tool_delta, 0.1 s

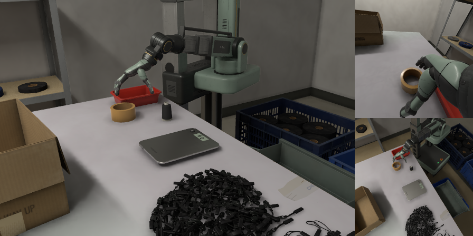R -183 410 1275, -1 90 -43, -100 0 2, 96, tips 15 -23 116, 21 115 118, 4 117 119, -12 118 115. Camera 1269, -1 38 93, 100 3 0

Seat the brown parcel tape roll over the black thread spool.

R489535498502500496500t501500501i500502500m501501500r500501500
